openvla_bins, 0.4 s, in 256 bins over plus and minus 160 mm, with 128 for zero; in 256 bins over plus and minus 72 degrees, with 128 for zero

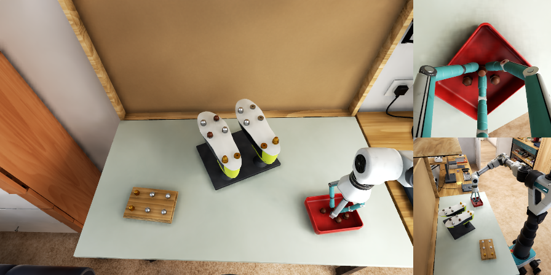R 433 243 822, 7 62 78, 30 74 -61, 13, tips 0 -13 199, 11 6 199, -11 7 200. Camera 852, -7 -61 -79

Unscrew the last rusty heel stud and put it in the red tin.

128 128 129 128 128 128 24 128 122 130 136 132 131 120 133 131
